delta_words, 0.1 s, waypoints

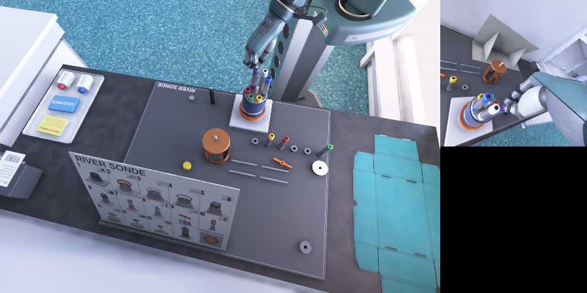R 97 489 448, 0 100 0, -84 -1 -55, 0, tips 15 40 125, 24 50 125, 6 49 124. Base. Camera 732, -2 93 36, 100 2 0

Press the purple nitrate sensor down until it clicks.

R right 1 down 14 tipaway 0 open 1t500508497i499494498m500497499 B500500501
